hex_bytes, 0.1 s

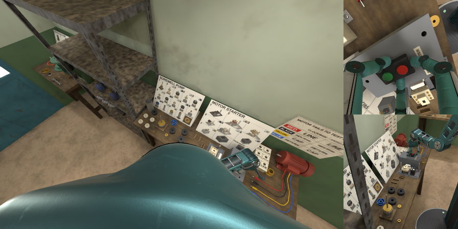R 440 817 109, 0 100 0, -100 0 6, 41, tips 0 -29 152, 24 14 152, -25 15 152. Base. Camera 912, 0 85 52, 100 0 0

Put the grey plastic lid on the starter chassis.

8007FF7DB800800800D33800800800800800800800800800800800800
